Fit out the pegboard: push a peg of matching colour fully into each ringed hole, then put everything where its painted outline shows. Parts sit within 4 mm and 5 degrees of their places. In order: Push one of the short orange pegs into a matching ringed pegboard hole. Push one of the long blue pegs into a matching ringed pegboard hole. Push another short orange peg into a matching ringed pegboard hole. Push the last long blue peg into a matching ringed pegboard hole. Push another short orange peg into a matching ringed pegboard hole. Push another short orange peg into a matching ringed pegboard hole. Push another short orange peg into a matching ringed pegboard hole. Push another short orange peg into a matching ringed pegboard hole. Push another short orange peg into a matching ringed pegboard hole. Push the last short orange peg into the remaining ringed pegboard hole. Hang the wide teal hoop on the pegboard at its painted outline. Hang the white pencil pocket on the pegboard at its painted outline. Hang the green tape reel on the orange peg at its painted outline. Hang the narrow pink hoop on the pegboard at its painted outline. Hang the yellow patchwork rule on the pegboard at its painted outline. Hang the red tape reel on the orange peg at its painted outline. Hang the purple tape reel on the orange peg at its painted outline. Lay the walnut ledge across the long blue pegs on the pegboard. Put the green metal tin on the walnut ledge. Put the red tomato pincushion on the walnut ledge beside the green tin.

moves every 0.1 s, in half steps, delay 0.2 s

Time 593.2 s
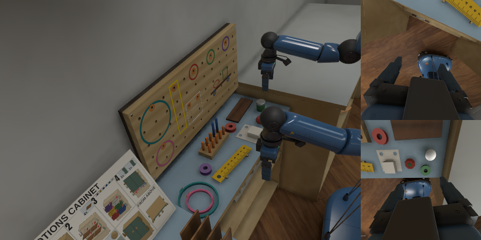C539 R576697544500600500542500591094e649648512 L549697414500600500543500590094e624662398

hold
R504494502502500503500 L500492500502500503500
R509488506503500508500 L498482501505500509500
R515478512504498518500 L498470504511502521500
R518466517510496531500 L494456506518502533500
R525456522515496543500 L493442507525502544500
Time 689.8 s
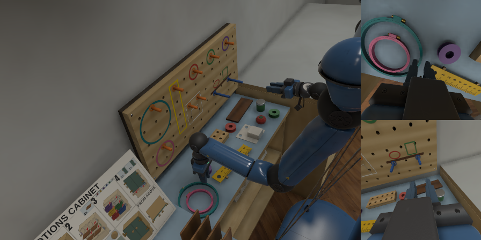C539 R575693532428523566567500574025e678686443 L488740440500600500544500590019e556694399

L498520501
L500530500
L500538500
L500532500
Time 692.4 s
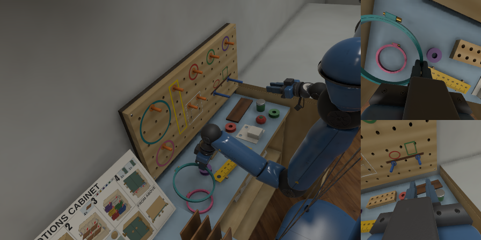C539 R575693532428523566567500574025e678686443 L486722445472594518547496588007e565697394

L474402522535502546500
L476400524535502546500
L477400525535500546500
L477400525536500545500
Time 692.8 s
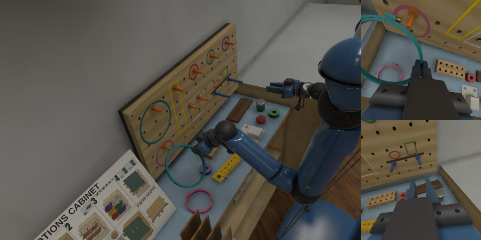C539 R575693532428523566567500574025e678686443 L481700450443571541550491586007e573698389

L480398528536500545500
L484398530535498544500
L486406533531498539500
L489418533528498532500
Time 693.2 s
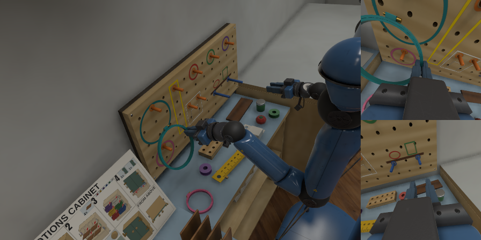C539 R575693532428523566567500574025e678686443 L476674457423529557555485582007e578699386

L490444528520498523500
L491468521510500512500
L494488511504500505500
L497496503
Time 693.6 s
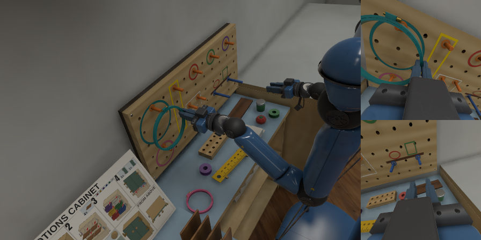C539 R575693532428523566567500574025e678686443 L473659464419502558557483580007e576698388

hold
hold
L491500508
L479500516
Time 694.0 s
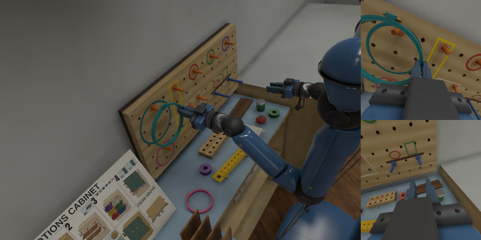C539 R575693532428523566567500574025e678686443 L473658464419500558557482580007e575698388

L472500519
L470500521
L472502519
L478504517
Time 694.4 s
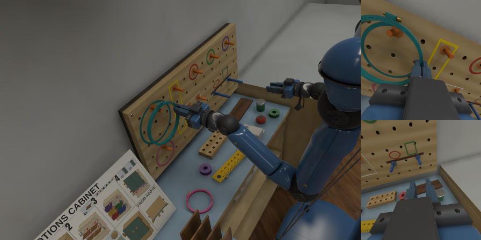C539 R575693532428524566567500574025e678686443 L467658469419500558557482580007e570698392

L488512508
L497516503500500500512
hold
hold
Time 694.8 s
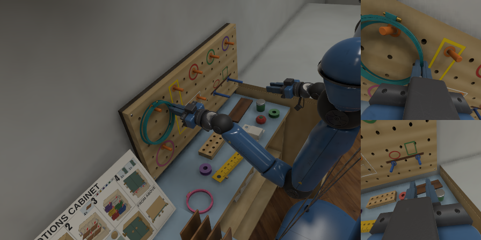C539 R575693532428523566567500574025e678686443 L464661471419501558557482580007e568697394

hold
L500500500
hold
hold
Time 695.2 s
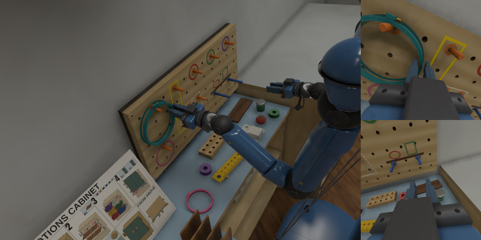C539 R575693532428523566567500574025e678686443 L464661471419501558557482580019e568697394

hold
R495510494496500495540 L513500491
R488520489492500491540 L527500482500500500506
R484534485486500481540 L545502466
R482546479477498470540 L562508452497500500500
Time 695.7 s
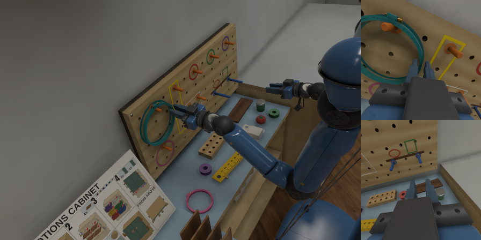C539 R573695531429528565567500574025e679687445 L467661469419501558557482580019e571698392

R478558474467496462538 L570526437493498498500
R472566471463496458500 L572544427488496495500
R470568468464496455500 L565560422483492493500
R470570465462496453500 L558570418481490493500
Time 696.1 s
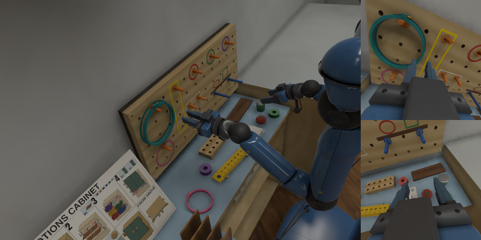C539 R569706527438555556566499575071e675691453 L480665458418504557556485581025e582699383

R470568465462494453500 L553576417481490493500
R470562465462494453500 L550578417481490493500
R471556464462494453500 L542570424483490493500
R471552464462494453500 L534562436486492493500
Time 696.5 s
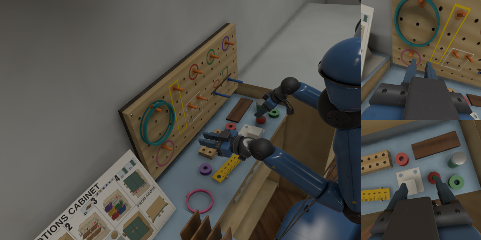C539 R561723518465588531562498578073e650698469 L494683437415518549549495587025e609693366

R474544467465494459500 L524544455492494497500
R479532473471494467500 L516526473496496498500
R487524482482496476500 L508512488
R494518490488498486500
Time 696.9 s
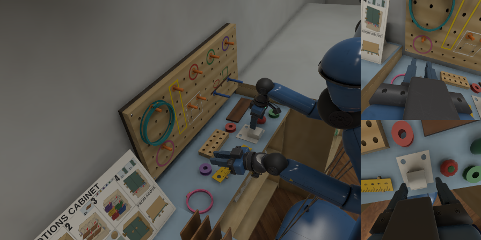C539 R556732512491599507558499581073e634698476 L500692427413524544545500589025e619688362

R498510494 L502500499
R500502497499500498500
hold
hold
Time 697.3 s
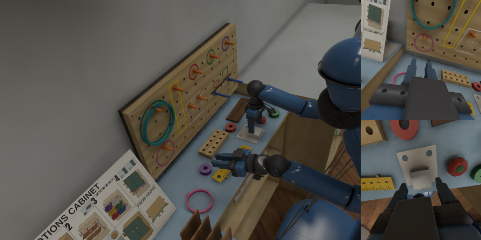C539 R555735509500600500557500582073e626697480 L501693426413524543544500590025e621687361

R500514503
R500530503
R501542502
R500548500
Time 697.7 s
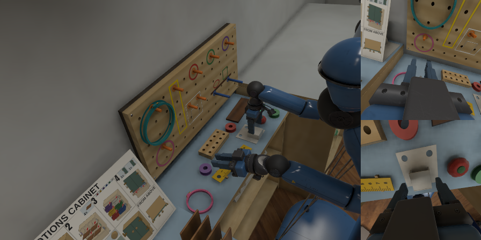C539 R555739510500600500557500582073e626697479 L501693426413524543544500590025e621687361

R500540500
R500528500
R500514500
hold
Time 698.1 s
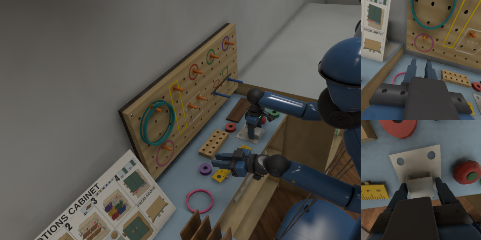C539 R555747510500600500557500582073e628697479 L501693426413524543544500590025e621687361

hold
R500498500501500502481
hold
hold
R500500500
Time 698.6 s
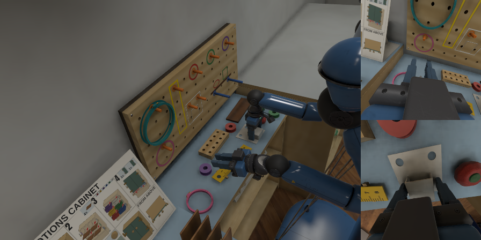C539 R555748510500600500557500582073e628697479 L501693426413524543544500590025e621687361

hold
hold
hold
R500500500499500498491
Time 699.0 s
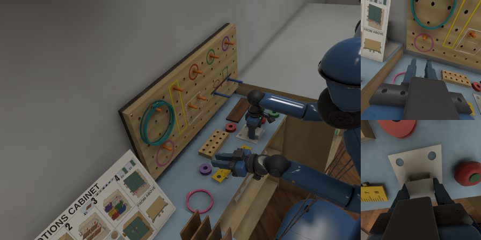C539 R555748510500600500557500582060e628697479 L501693426413524543544500590025e621687361

hold
R500500500500500500500
hold
R500498500
R500484500
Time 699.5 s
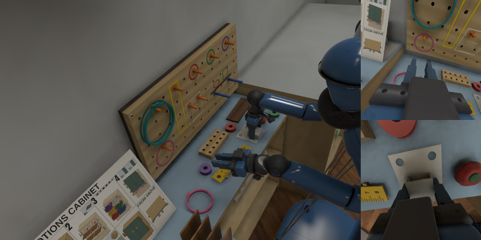C539 R555748510500600500557500582060e628697479 L501693426413524543544500590025e621687361

R494464500501500502500
R476444494508500512500
R455432488515502524500
R436434487524502534500
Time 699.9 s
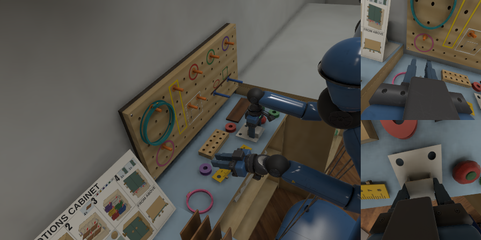C539 R554744510499600501557500582060e627697479 L501693426413524543544500590025e621687361

R420440484530502543500
R416446486535502549500
R417452487536502551500
R419454486537500552500
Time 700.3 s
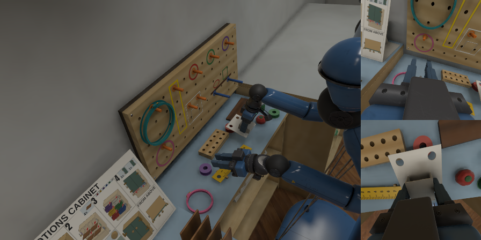C539 R540730507475595518558500581060e629698476 L501693426413524543544500590025e621687361

R422454483537500552500
R426452482539500554500
R429448482539500554500
R432444480539498554500
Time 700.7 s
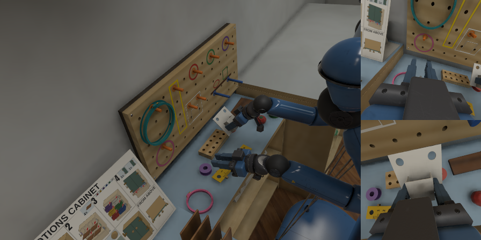C539 R522719504443570542559500581060e633698473 L501693426413524543544500590025e621687361

R436440478537498552500
R443442478535498546500
R450446479528498539500
R461460489521498527500
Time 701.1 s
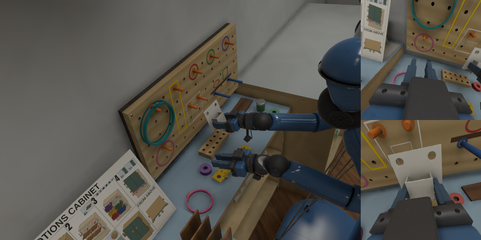C539 R506705499421522557559501581060e631698471 L501693426413524543544500590025e621687361

R472474498513498515500
R486488502505500506500
hold
hold
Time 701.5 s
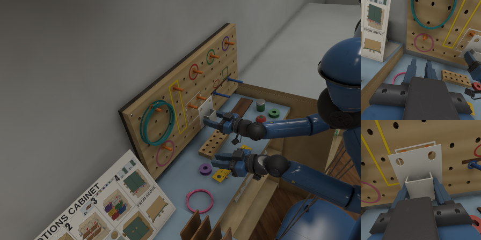C539 R498698497418501558558500582060e626697471 L501693426413524543544500590025e621687361

hold
hold
R491498508
R480498517
R473498521
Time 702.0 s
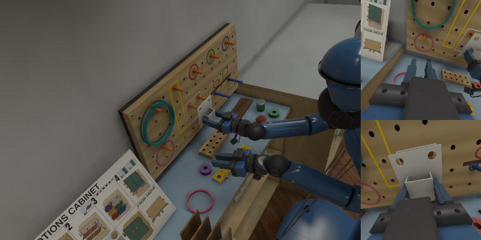C539 R498697497419500558558500581060e625697471 L501693426413524543544500590025e621687361

R470498521
R469498522
R470500521
R476502518
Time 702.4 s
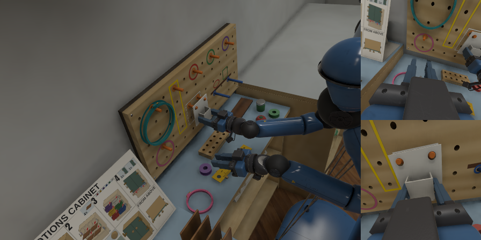C539 R491697502419500558558500581060e618695471 L501693426413524543544500590025e621687361

R483504514498500501511
R490502506
R496502501500500500500
hold
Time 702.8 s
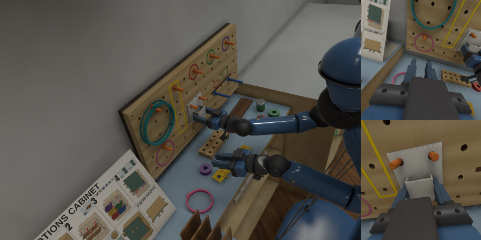C539 R486697505419499558558500581060e614694472 L501693426413524543544500590025e621687361

hold
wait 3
R503500500
hold
hold
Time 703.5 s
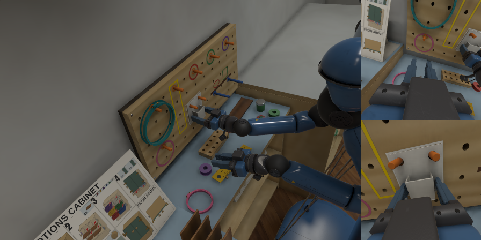C539 R486698505419499558558500581071e614694472 L501693426413524543544500590025e621687361

hold
R515498490
R531500478
R550502470499500498500
R570504468497500497500
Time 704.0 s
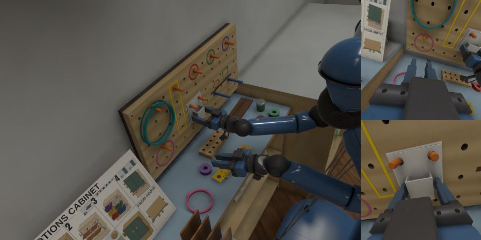C539 R488698504419500558558500581071e617695471 L501694426413524543544500590025e621687361

R590516485492500488500
R603528509486502478500
R607540532481502472500
R607548547477502467500
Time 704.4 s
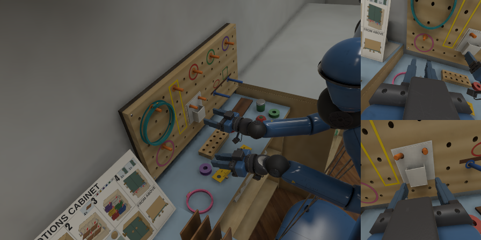C539 R503700499419505558558500581071e630698471 L501693426413524543544500590025e621687361

R602552557474504464500
R596552559474502464500
R595552561473502463500
R592550560472502461500
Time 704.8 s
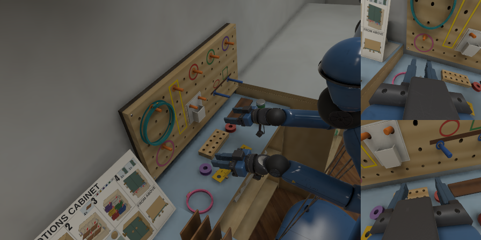C539 R526710508425535556559500580071e650699472 L501693426413524543545500590025e621687361

R591548562472500461500
R591546562472500461500
R592542560470502460500
R593540562470500460500
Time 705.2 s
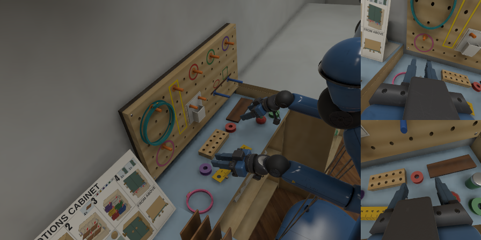C539 R547721522439565545559500581071e656698467 L501693426413524543545500590025e621687361

R593538562472500458500
R595536561473500460500
R590530555474500464500
R579526545478500469500
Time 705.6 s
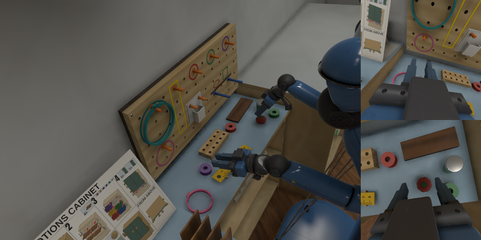C539 R571731536466591525558500581071e646699470 L501693426413524543544500590025e621687361

R556524531485500476500
R531520518493500485500
R514512509
R505504503500502497500
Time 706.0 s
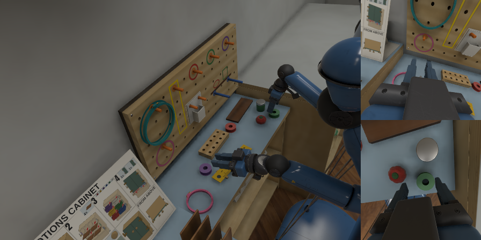C539 R585736545484598510558501582071e640699476 L501693426413524543544500590025e621687361

hold
hold
hold
hold
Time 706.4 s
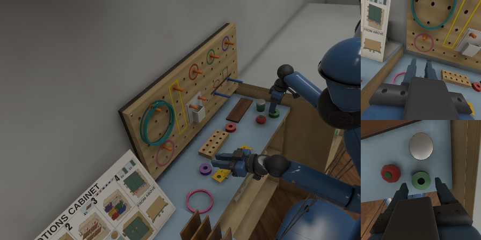C539 R587738545486598510558500581071e640699476 L501693426413524543544500590025e621687361

R498512501
R498524501
R500536500
R500542500
R502536499
